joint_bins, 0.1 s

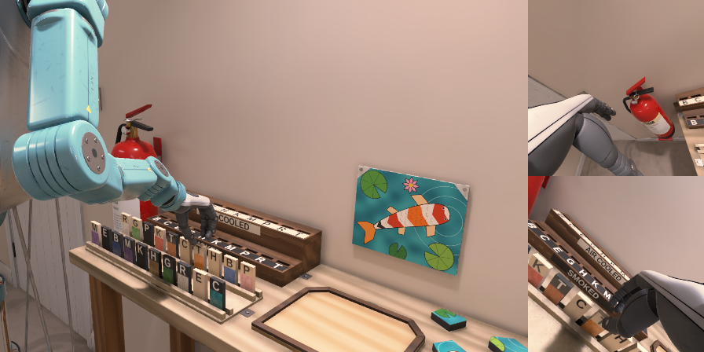R joints -44 13 10 120 -24 -39 56, 226 -398 93, 17 -12 -98, 80 -56 21, 20, tips 15 29 125, 21 64 126, 4 64 125. L joints 120 9 -107 111 76 -76 105, 409 -20 442, 0 0 -100, -100 0 0, 96, tips 15 12 123, 21 -106 124, 4 -106 125. Torso joints 539. Base. Camera -699 -619 489, 96 8 -26, 9 -100 3

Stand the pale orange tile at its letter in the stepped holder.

130 126 128 121 125 134 129 24 128 128 128 128 128 128 128 127 128 128 128 128 128 128 128 128 255 128 128 128 128 128 128 128 128 128 128 128 128 128
